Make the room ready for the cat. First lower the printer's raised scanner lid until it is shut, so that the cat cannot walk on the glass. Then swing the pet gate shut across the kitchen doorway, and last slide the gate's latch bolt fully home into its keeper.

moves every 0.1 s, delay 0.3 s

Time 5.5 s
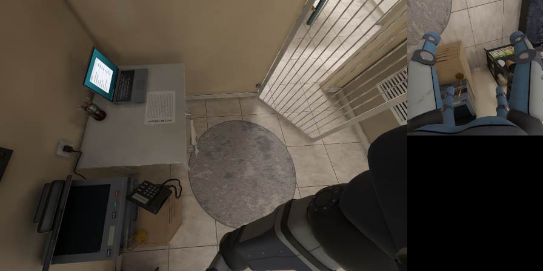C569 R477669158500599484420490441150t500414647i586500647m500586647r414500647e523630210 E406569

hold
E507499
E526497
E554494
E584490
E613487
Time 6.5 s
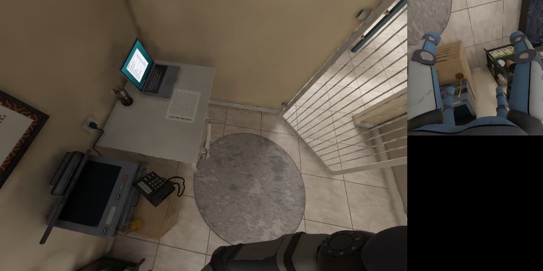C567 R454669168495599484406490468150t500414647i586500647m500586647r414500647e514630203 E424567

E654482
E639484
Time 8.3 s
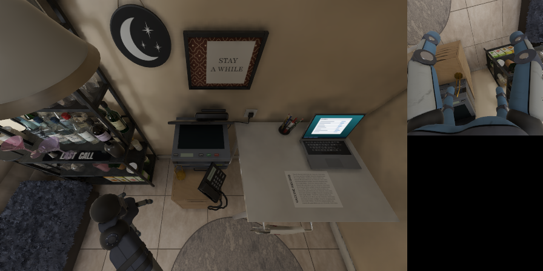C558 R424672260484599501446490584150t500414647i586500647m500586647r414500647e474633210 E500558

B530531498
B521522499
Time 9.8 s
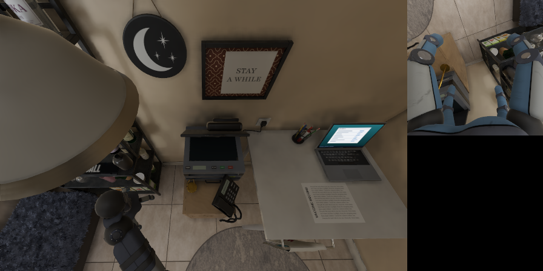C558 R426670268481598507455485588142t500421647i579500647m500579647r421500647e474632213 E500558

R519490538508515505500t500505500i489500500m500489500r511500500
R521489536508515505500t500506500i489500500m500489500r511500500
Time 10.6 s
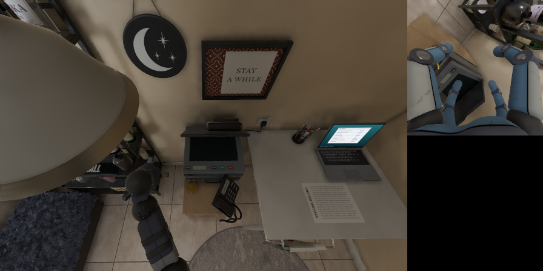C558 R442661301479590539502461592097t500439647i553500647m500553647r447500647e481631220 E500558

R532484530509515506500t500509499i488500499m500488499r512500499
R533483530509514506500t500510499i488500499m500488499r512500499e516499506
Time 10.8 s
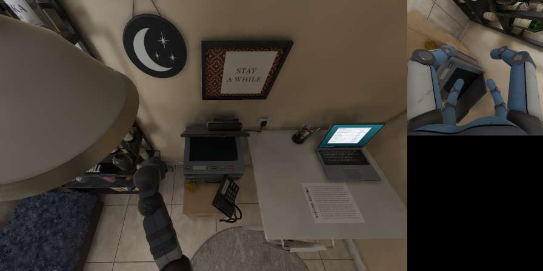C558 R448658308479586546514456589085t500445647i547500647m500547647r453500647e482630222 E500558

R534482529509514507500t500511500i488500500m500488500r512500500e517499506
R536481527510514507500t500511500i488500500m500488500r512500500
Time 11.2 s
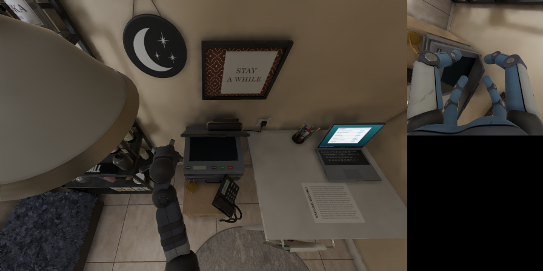C558 R461650322483577561537448577060t500457646i532500647m500532647r468500647e487630225 E500558

R537480521510512507500t500511500i494500500m500494500r506500500
R530484516508509506500t500511500i496500499m500496499r504500499
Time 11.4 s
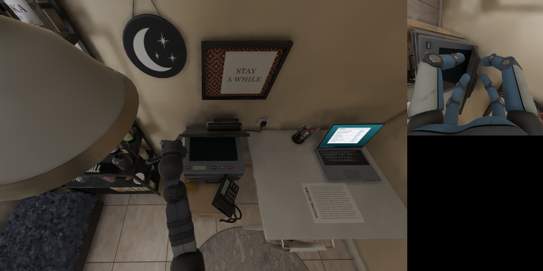C558 R469646328486572568548445568046t500464647i525500647m500525647r475500647e490629226 E500558

R522489511505507504500t500511500
R511494506503504502500t500503498i492500497m500492497r508500497
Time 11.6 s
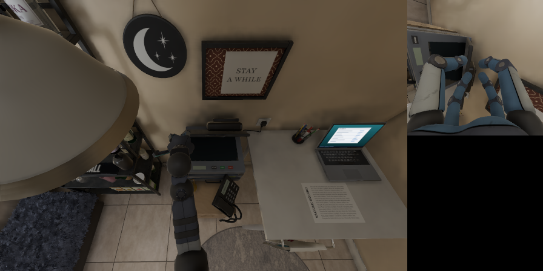C558 R477642334489566574557443559032t500471646i519500647m500519647r481500647e493629227 E500558

Rt500511493i479500488m500479488r521500488
Rt500502501i500500501m500500501r500500501
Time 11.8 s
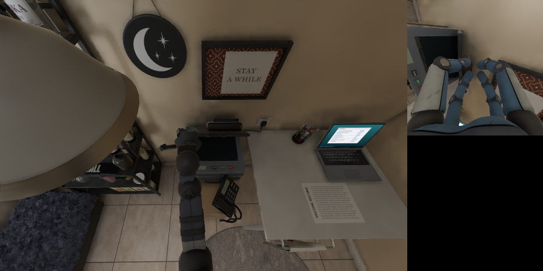C558 R484638337492561579564443551022t500478647i516500647m500516647r484500647e495629228 E500558

Rt500504499i495501497m500495497r505501497
Rt500505498i492501496m500491495r508501496
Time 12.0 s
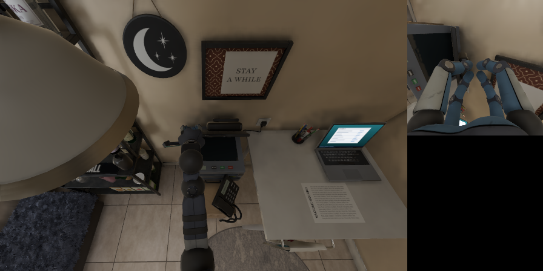C558 R486636339493559580567443548015t500483646i514500646m500514646r486500646e496628229 E500558

R500503500t500498501i505501502m500504502r495501502e500503500
R500510500t500498502i503501502m500501501r497501502e500510500
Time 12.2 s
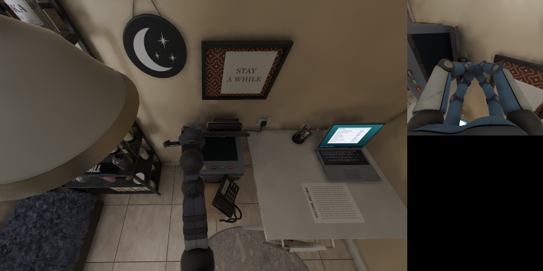C558 R487636339493559581567443547006t500487644i508499643m500508644r492499643e496628229 E500558

R500518499t500499501i501501501r499501501e501518500
R500523499t500499501i502500501m500502501r498500501e500522499
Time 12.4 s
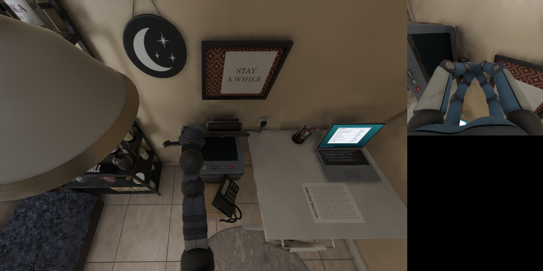C558 R487636339493559581567443547005t500488644i508499643m500509644r492499643e496629229 E500558

R500523500t500500501i504500502m500503502r496500502e500522500
R500518501m500503501e500520501
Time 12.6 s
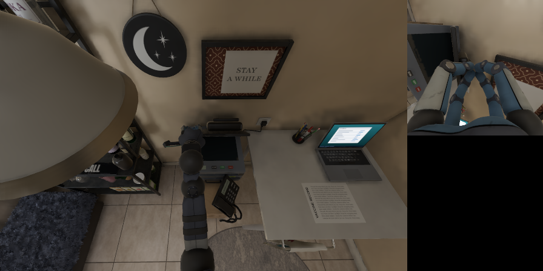C558 R487636339493559581567443547009t500486645i511500645m500511645r489500645e496629228 E500558

R500510500e500513501
Ri501500500r499500500
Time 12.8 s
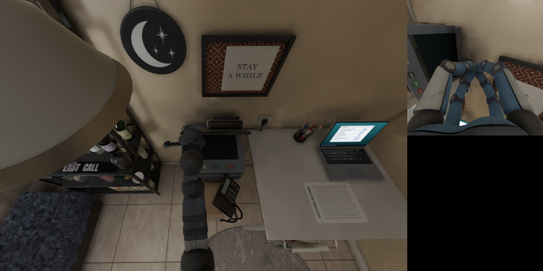C558 R487637339493559581567443547009t500486646i511500645m500511645r490500645e496629228 E500558

hold
hold
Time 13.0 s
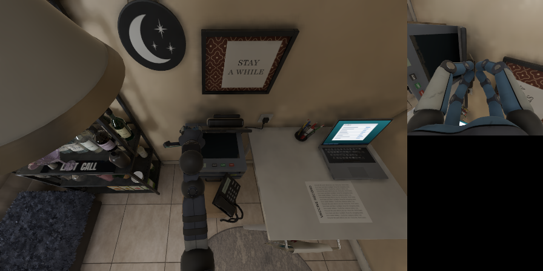C558 R487636339493559581567443547012t500485647i513500647m500513647r487500647e496629228 E500558

hold
R500501500
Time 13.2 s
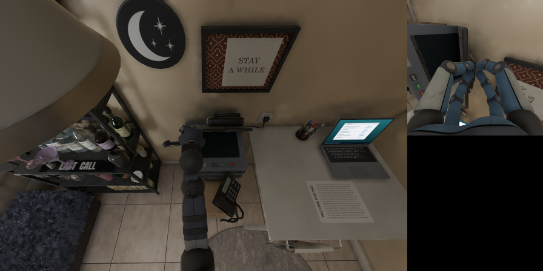C558 R487636339493559581567443547012t500486647i514500647m500514646r486500647e496628229 E500558

R501500506
R501499517
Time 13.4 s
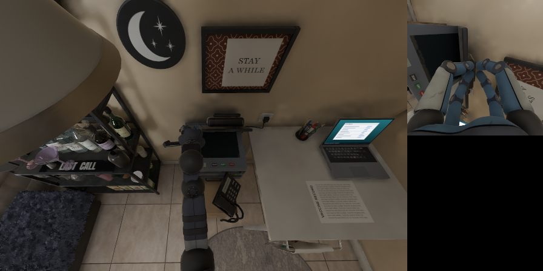C558 R487636339493559581567443547012t500486647i514500647m500514646r486500647e496629229 E500558

R502498531500501500500
R503499541
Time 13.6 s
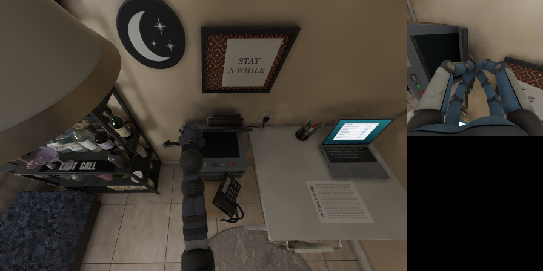C558 R487636339493559581567443547012t500486647i514500647m500514646r486500647e496629229 E500558

R503503544
R502511542500501501500
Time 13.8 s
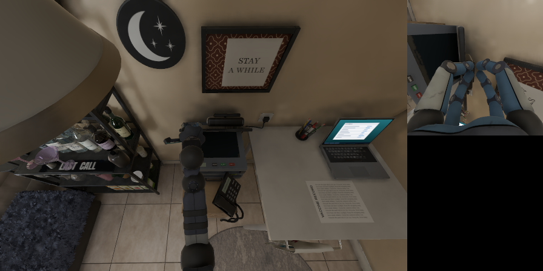C558 R487636344493559581567443547012t500486647i514500647m500514646r486500647e496627231 E500558

R501521536
R500528529
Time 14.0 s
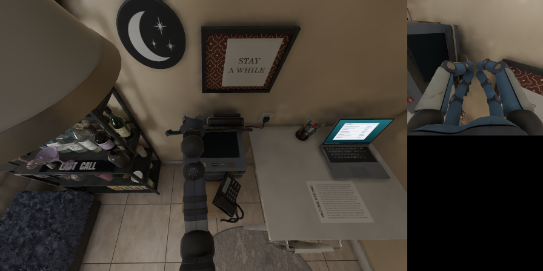C558 R488636354494559581567443547012t500486647i514500647m500514646r486500647e496622238 E500558

R500530517
R500528503
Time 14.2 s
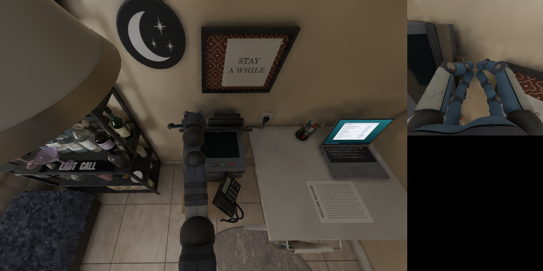C558 R488639362494559580568443547012t500486647i514500647m500514646r486500647e496615245 E500558

R500526490498500499500
R500523480496500499500
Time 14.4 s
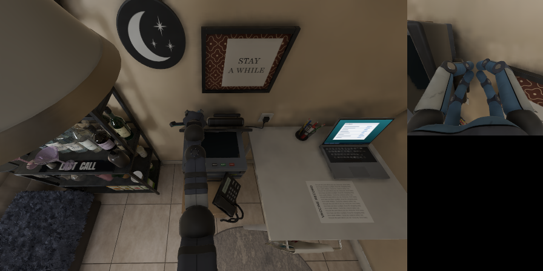C558 R488646368494559580568443546012t500486647i514500647m500514646r486500647e496609250 E500558

R500525473495499500500
R500528468494499500500
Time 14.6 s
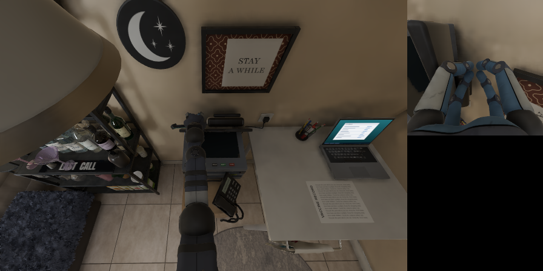C558 R488651368494559580568443546012t500486647i514500647m500514646r486500647e496607251 E500558

R500530468493500499500
R499532470493500499500
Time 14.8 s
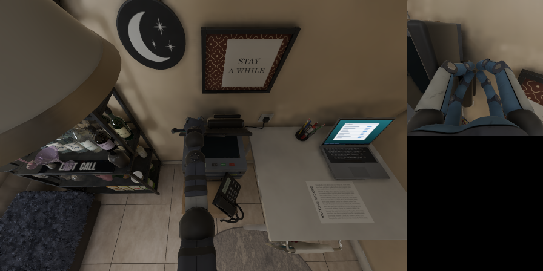C558 R488655363495562578568445548011t500487646i514500647m500514646r486500647e496610248 E500558

R500535473493500499500t500498500
R501536476493500499500
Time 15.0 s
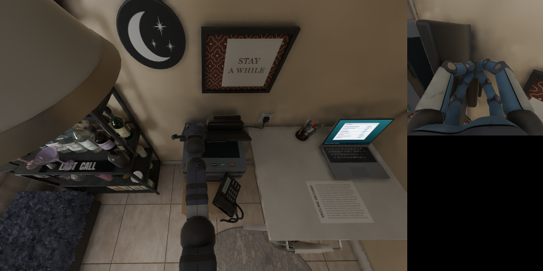C558 R488661357494565575568447551011t500487646i514500647m500514646r486500647e496616244 E500558

R500535480493500499500
R500531484494500500500t500499501
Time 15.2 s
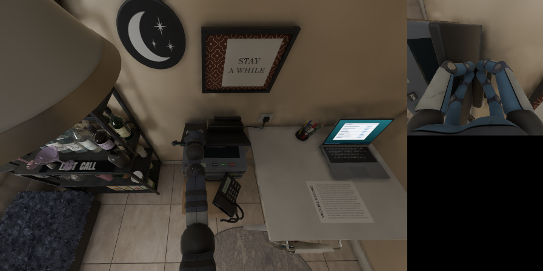C558 R488668351495569572567449554011t500487646i514500647m500514646r486500646e496620240 E500558

R500527488495500500500r497497501
R501523491495500500500t500499501
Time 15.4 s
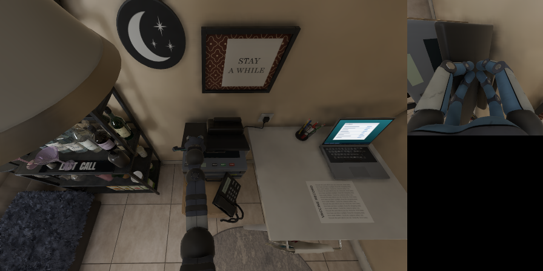C558 R488675346495573569567451556013t500485646i514500647m500514646r488502646e496622237 E500558

R500518494496500500500t500498501r497498501
R500514495497500500500
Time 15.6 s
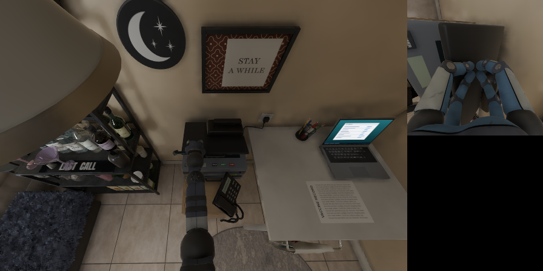C558 R488682343495575565567454558011t500487646i514500647m500514646r488501646e496623237 E500558

R500510496
Rt500496502r497498502
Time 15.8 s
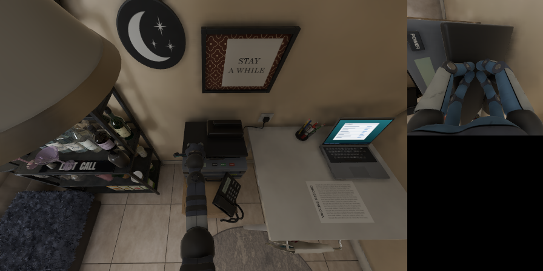C558 R488686342495578563567456560010t500487646i514500647m500514646r487500646e496622237 E500558

hold
hold
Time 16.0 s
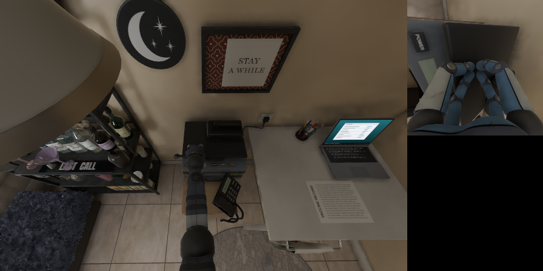C558 R488689341495579562567457560010t500487646i514500647m500514646r487500646e496621238 E500558

R500501499t500496502r497499501
R500503499
R500505500
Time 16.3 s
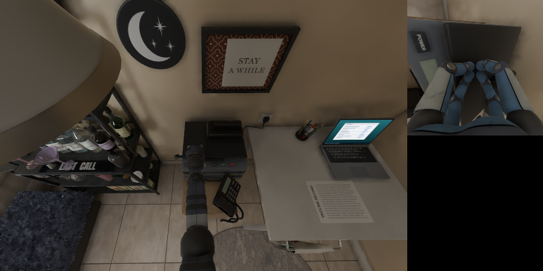C558 R488689341495579562567457560011t500487646i514500647m500514646r486500647e496621238 E500558

R500505500r497499501
R500504500t500496501
R500504500r497500501
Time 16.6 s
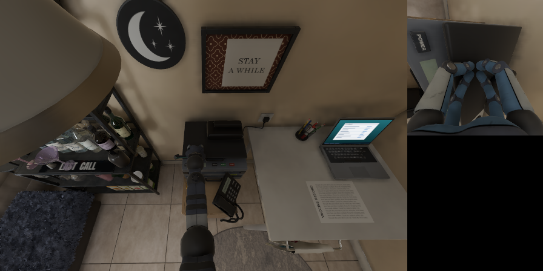C558 R488689341495579562567457560011t500486647i514500647m500514646r486499647e496621238 E500558

R500504500
R500505500
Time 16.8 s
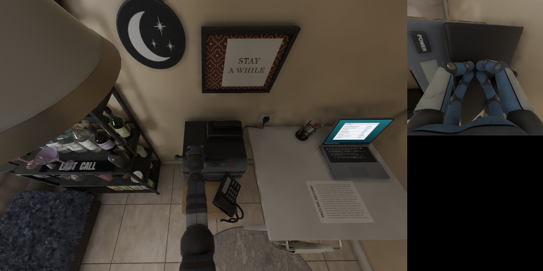C558 R488690341495579561567457560012t500486647i514500647m500514646r485499647e496621239 E500558

R500505500r498500501
R500504500r498501501
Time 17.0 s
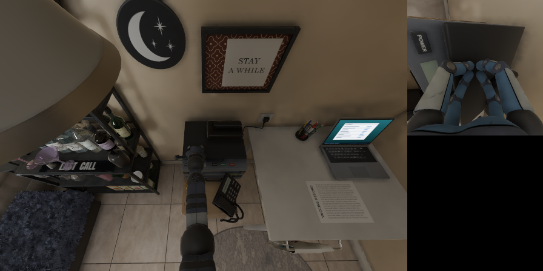C558 R488691341495579562567457560012t500486646i514500647m500514646r485499647e496620239 E500558

R500500500t500496502
Rr498500501
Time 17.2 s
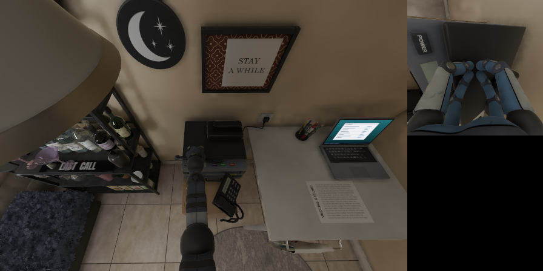C558 R488692341495579561567457560012t500486646i514500647m500514646r485499647e496620240 E500558

hold
Rr500499500
